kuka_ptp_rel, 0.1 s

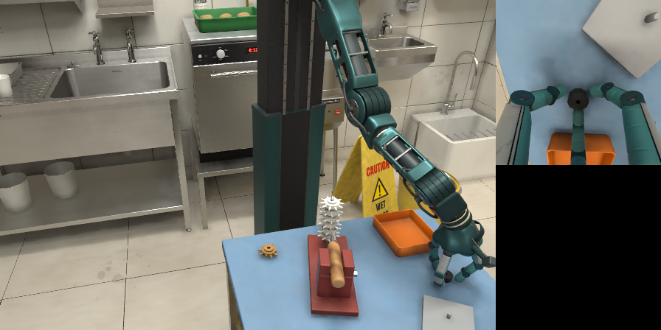R joints 1 33 46 38 -59 111, 583 46 876, 0 0 -100, -60 -80 0, 40, tips 0 -28 153, 25 14 153, -24 14 153. Torso joints 830. Base. Camera 1061 -639 1591, -80 33 -50, 39 92 -2

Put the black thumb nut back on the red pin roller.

PTP_REL {A1 -0.02, A2 0.17, A3 -0.37, A4 0.05, A5 0.15, A6 -0.11}
GRIP(40.0)
